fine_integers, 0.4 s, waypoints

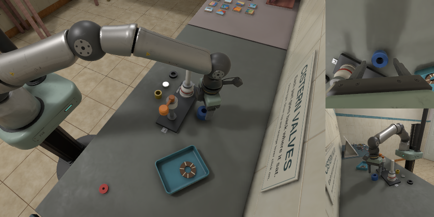R 647 376 58, 0 0 -100, 61 -79 0, 79. Camera 712 -33 646, -30 46 -83, 87 49 -4
64698,37583,5770,-29679,-10161,16,7876

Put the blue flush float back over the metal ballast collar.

64713,37566,2574,-29676,-10160,2,7876
